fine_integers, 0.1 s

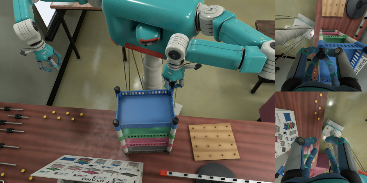R 403 -331 414, 0 15 -99, -95 32 5, 35, tips 0 -24 123, 24 0 123, 0 24 123, -24 0 123. L 302 211 441, 0 0 -100, 29 96 0, 17, tips 0 14 122, 15 0 122, 0 -16 122, -15 0 122. Base. Camera 788 326 1168, -46 -27 -85, -42 91 -6
40265,-33106,41445,-17748,24705,1879,3457,0,-2413,12277,2388,0,12312,0,2384,12285,-2363,0,12283,30192,21134,44056,4635,31040,15,1676,0,1417,12189,1529,0,12164,0,-1598,12224,-1494,0,12165,0,0,0

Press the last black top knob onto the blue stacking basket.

40273,-33120,41438,-17746,24705,1878,3440,0,-2428,12267,2340,0,12256,0,2310,12277,-2325,0,12280,30198,21128,43125,4637,31034,11,209,0,-1772,9478,-2634,0,8084,0,2684,7942,2617,0,8029,-4,2,0
